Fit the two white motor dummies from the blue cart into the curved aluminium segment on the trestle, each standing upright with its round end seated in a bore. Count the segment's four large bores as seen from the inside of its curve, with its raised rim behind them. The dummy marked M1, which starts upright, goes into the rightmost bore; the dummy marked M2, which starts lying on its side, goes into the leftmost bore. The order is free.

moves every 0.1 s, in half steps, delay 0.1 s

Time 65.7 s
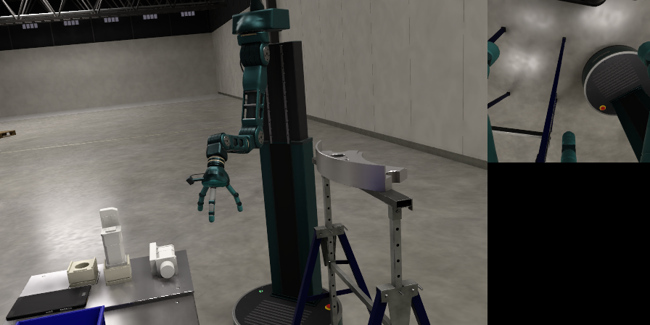C512 R464621621494600496517505598148t500416653i573542653m427542653e500572699

hold
R496498498500492503500t500505500i496498500m504498500
R490496498503480509500
R482492498504468516500i496498500m504498500
R476490495505458520500t500503500i496498500m504498500
R470488495505450523500t500503500
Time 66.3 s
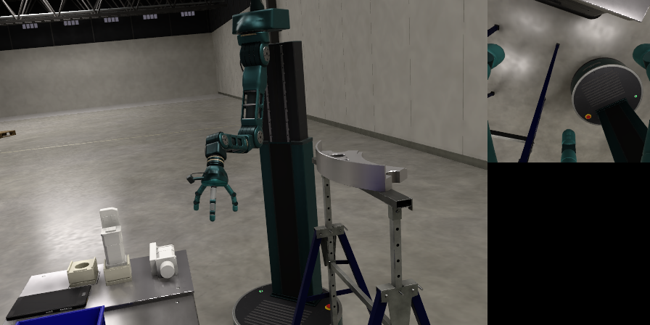C512 R461620620486599496498504600141t500421653i568539653m432539653e499572698

R468488495505442526500t500503501i495497501m505497501
R465488495506438527500t500511502i485491503m515491503
R463490496508438528500t500500501i498499500m502499500
R463490496509438527500t500506501i491495501m509495501
R463490493509436527500t500495498i508505498m492505498
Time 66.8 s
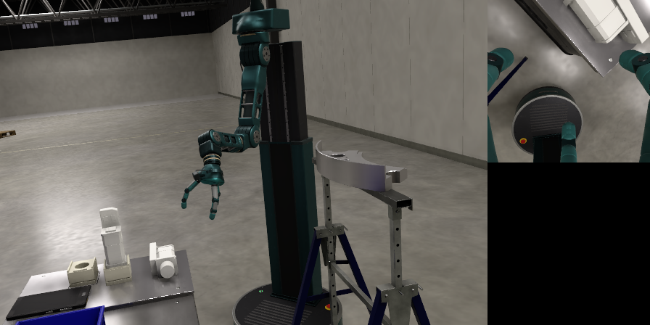C512 R451617619466594489447490584122t500428654i559534655m441534655e496570696

R463490493509436527500i507504498m493504498
R463490496509438524500
R463488496509438524500
R463490496511438526500
R463488496511438526500
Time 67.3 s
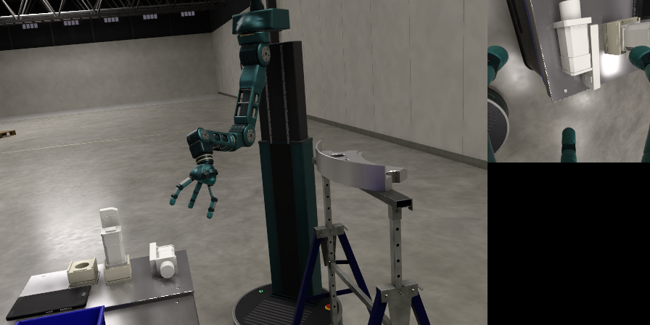C512 R441614618455586474414467540135t500424652i565538652m435538652e491568693

R462488498512438524500
R462486498512436524500
R465488498512436524500
R465486498512438524500
R465484498514438523500
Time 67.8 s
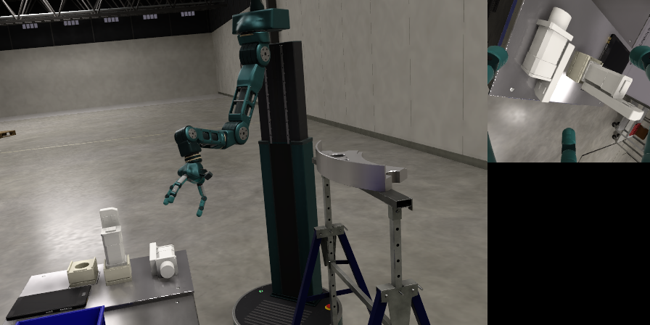C512 R431611617457579456418446483135t500424652i566538652m434538652e484564690

R466482499514438523500
R466482499514436523500
R467480501515436522500
R469476502516438520500
R470472504516438520500
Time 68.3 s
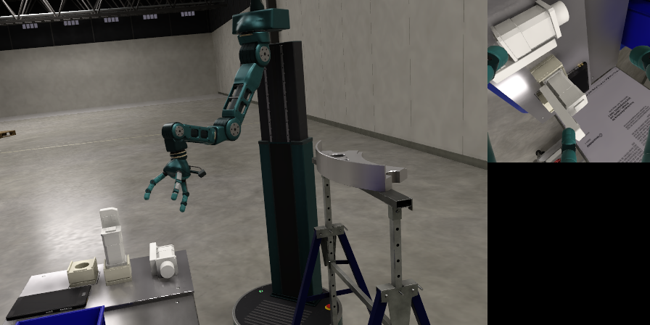C512 R422605617471578445455438436135t500424652i566538652m434538652e477559685

R469470505516436520500
R470468506518436519500
R474464508519436517500
R474462511519436517500
R476462512519436515500
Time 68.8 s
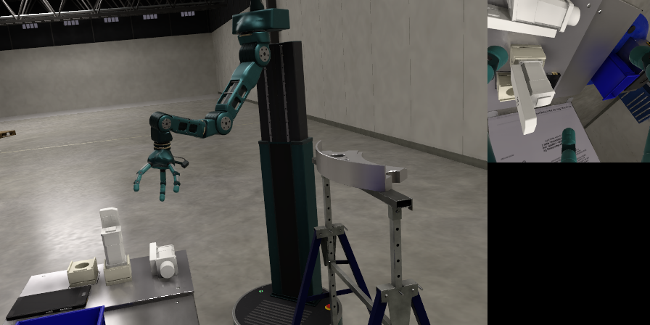C512 R415597619491584447511448416135t500424652i566538652m434538652e469552681

R477462511519440515500
R480462511518446513500
R484468510515454510500
R488476508513464507500
R493486504508476506500
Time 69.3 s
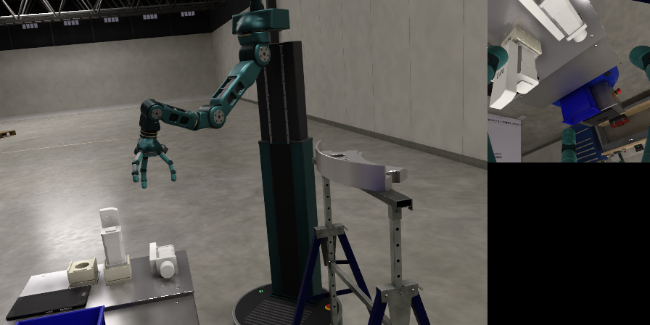C512 R410588622505592460557464426135t500424652i566538652m434538652e464544677

hold
R500498500
hold
hold
R500504500
R500512500e499510499
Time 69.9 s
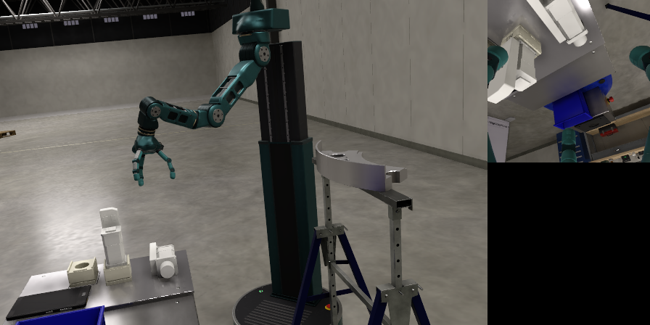C512 R409586623506593463563467429135t500424652i566538652m434538652e463543676

R501522499e499522499
R501532499e499534499
R500542500e500540500
R500552500e501542501
R500546500e500538500
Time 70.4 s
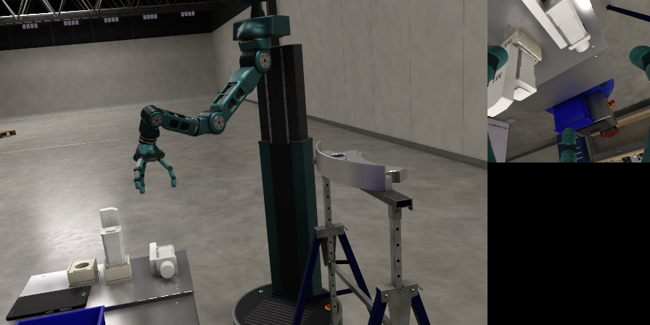C512 R409597623506593463563467429135t500424652i566538652m434538652e463552676

R500538500e499536499
R500534500e499536499
R500534500e499538499
R500538500e499540499
R500542500e500540500
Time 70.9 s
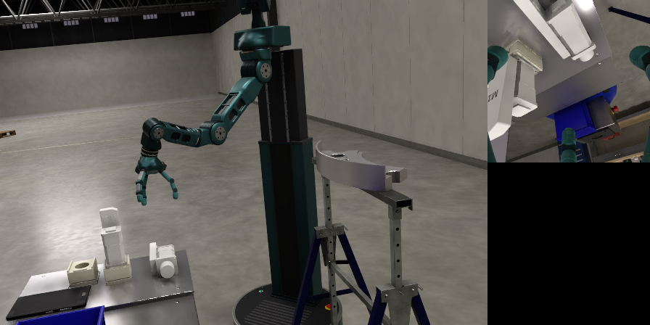C512 R409606623506593463563467429135t500424652i566538652m434538652e463560676

R500540500e500538500
R500536500e499536499
R500536500e499538499
R500538500e499540499
R500540500e500540500
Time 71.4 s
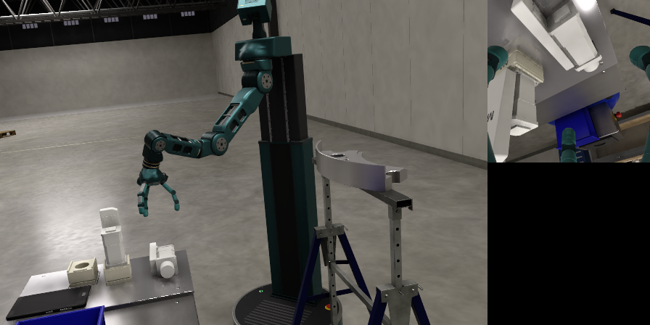C512 R409617623506593463563467429135t500424652i566538652m434538652e463571676

R500538500e500538500
R501538501e500538500
R501536501e499538499
R500536500e499538499
R499538499e499538499
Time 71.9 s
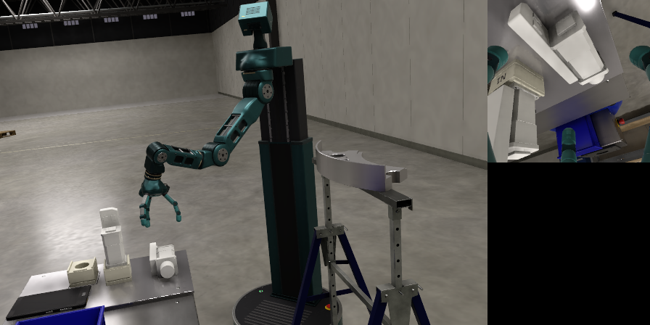C512 R409627623506593463563467429135t500424652i566538652m434538652e463581676

R500536500e499538499
R500530500e499536499
R500518500e497528497
R500506500
hold
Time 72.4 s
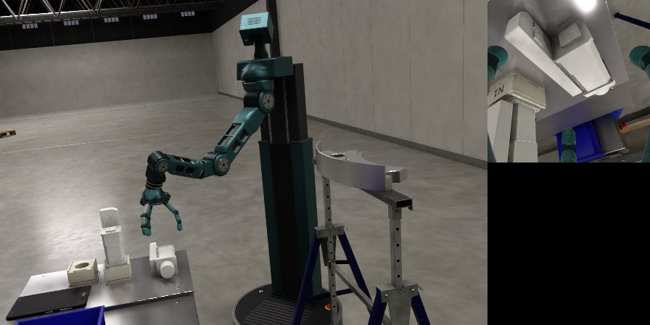C512 R409634622506593463563467429135t500424652i566538652m434538652e463591676

hold
hold
hold
R496512493501498499500
R490524484
R491534479500496500500
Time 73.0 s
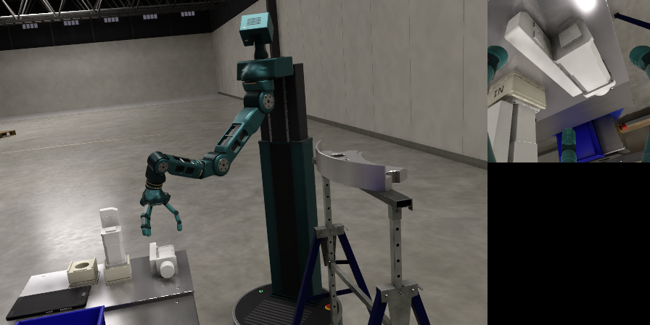C512 R409635622507593463563467430135t500424652i566538652m434538652e463590675

R492542477
R496550476
R502554476
R505550479
R503542483
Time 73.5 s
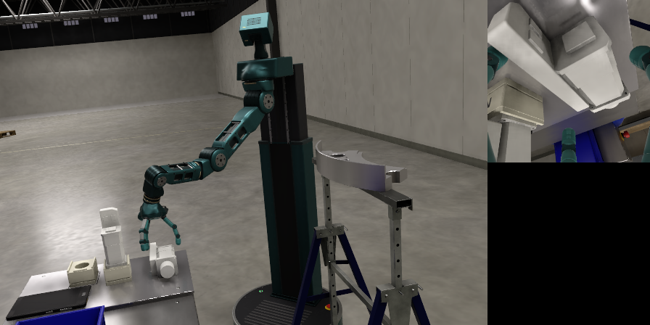C512 R407647616508593463564467431135t500424652i566538652m434538652e461585672

R502534487
R502524490
R502512496
hold
hold
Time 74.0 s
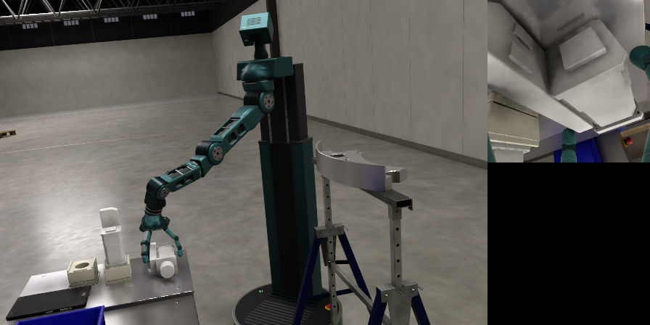C512 R408655613508593463564467431135t500424652i566538652m434538652e459578668

hold
R500500500t500508500i495497500m505497500
Rt500514500i490494500m510494500
Rt500513500i489494500m511494500
Ri489494500m511494500
Rt500497500i500500501m511494500
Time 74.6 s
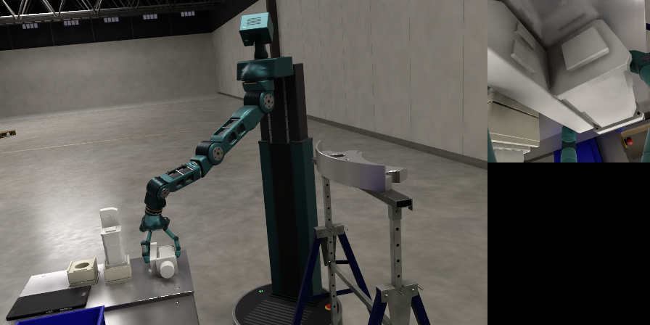C512 R408655613507593463564467431114t500436652i557533652m444533652e459578668

Rt500491500i501500500m511494500
Rm511494500
Rt500508501i485492501m510494501
Rt500523500i471483499m521488498
Rt500532498i460477495m532482493
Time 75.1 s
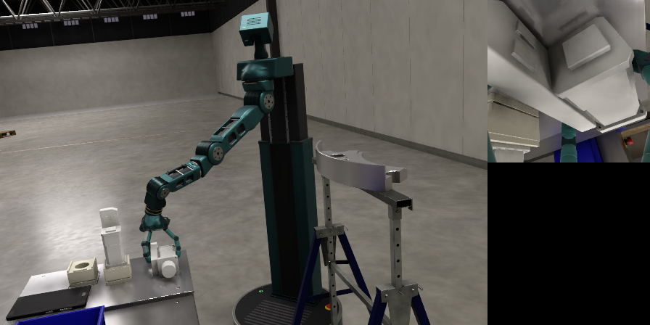C512 R408655613507593463564467431110t500434653i558534652m451528653e459578668

hold
Rt500519498
hold
Rt500515499m527484494
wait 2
R500490500
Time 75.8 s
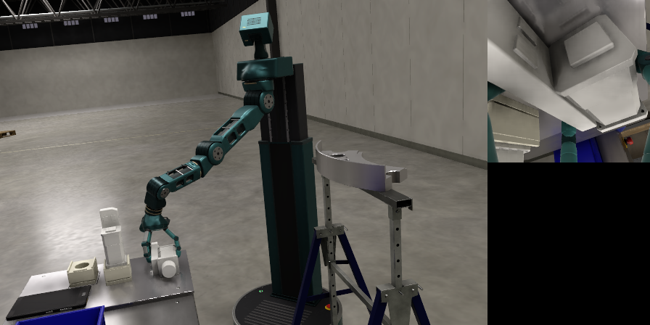C512 R408655613507593463564468431098t500447653i560534652m456525652e459578668

R500478500
R499464499
R501458501
R501456501
R500462500
